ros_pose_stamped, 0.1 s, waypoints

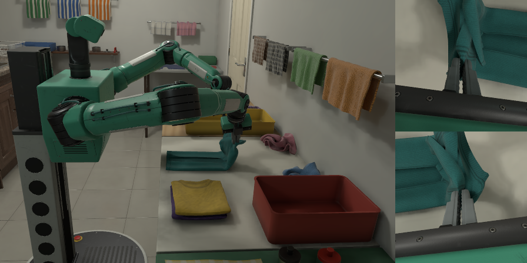R 649 -52 129, 14 43 -89, 99 0 15, 4. L 645 76 129, 15 -42 -89, -99 0 -16, 6. Base. Camera 372 -1257 610, 9 93 -34, 100 -9 3
right_pose: {position: {x: 0.6487, y: -0.0519, z: 0.1291}, orientation: {x: -0.675, y: -0.700, z: -0.208, w: 0.103}}
right_gripper: {position: 0.0039}
left_pose: {position: {x: 0.6451, y: 0.0757, z: 0.1286}, orientation: {x: 0.677, y: -0.699, z: 0.210, w: 0.096}}
left_gripper: {position: 0.0059}
base: {forward: 0.0000, left: 0.0000, turn_left: 0.000}

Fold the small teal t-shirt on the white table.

right_pose: {position: {x: 0.5950, y: -0.0503, z: 0.1433}, orientation: {x: -0.671, y: -0.702, z: -0.220, w: 0.089}}
left_pose: {position: {x: 0.5922, y: 0.0778, z: 0.1428}, orientation: {x: 0.673, y: -0.700, z: 0.222, w: 0.085}}
left_gripper: {position: 0.0044}
base: {forward: -0.0004, left: -0.0004, turn_left: 0.000}
